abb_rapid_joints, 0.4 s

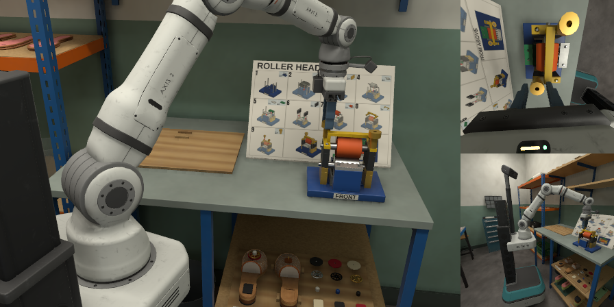R joints 27 32 81 0 67 42, 593 -272 174, 0 0 -100, -93 -36 0, 37. Torso joints 417. Base. Camera -446 -480 547, 83 38 -41, 42 -91 1
MoveAbsJ [27.1,31.7,81.3,0.1,66.8,41.6], vmax, fine, tool0;
g_MoveTo 37.1;
Set_torso [417.3];
Set_base [0.0,0.0,0.0];

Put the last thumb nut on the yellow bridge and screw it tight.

MoveAbsJ [27.1,31.9,81.2,0.2,66.9,-11.7], vmax, fine, tool0;
Set_base [0.1,0.0,0.0];
